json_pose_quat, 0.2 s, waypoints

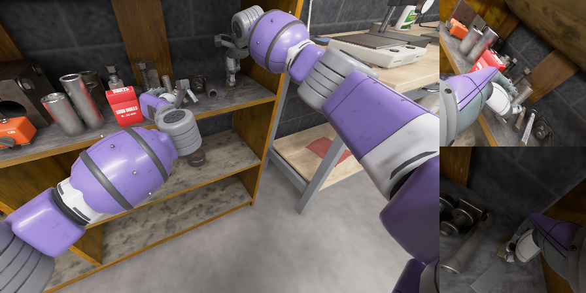R 734 -478 813, 3 -1 -100, 90 -44 3, 16, tips 16 26 124, 15 68 125, 6 45 63, -10 44 56. L 690 -211 851, 70 -69 -20, -70 -71 -1, 13, tips 18 -27 124, 24 -56 126, 8 -54 125, -11 -44 55. Head -36 42. Camera 216 -49 1083, 60 -44 -67, -59 -81 0
{"right": {"position": [0.734, -0.478, 0.813], "rotation": [0.012, 0.848, 0.530, 0.010], "gripper": 0.016, "thumb": [0.016, 0.026, 0.124], "index": [0.015, 0.068, 0.125], "middle": [0.006, 0.045, 0.063], "ring": [-0.010, 0.044, 0.056]}, "left": {"position": [0.690, -0.211, 0.851], "rotation": [0.236, 0.715, -0.297, 0.588], "gripper": 0.013, "thumb": [0.018, -0.027, 0.124], "index": [0.024, -0.056, 0.126], "middle": [0.008, -0.054, 0.125], "ring": [-0.011, -0.044, 0.055]}, "head": [-0.632, 0.735]}

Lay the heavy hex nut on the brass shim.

{"right": {"position": [0.747, -0.481, 0.812], "gripper": 0.001, "thumb": [0.017, 0.042, 0.120], "index": [0.018, 0.052, 0.121]}, "left": {"position": [0.696, -0.213, 0.851], "gripper": 0.000, "thumb": [0.019, -0.056, 0.114], "index": [0.022, -0.044, 0.122], "middle": [0.006, -0.041, 0.118]}}
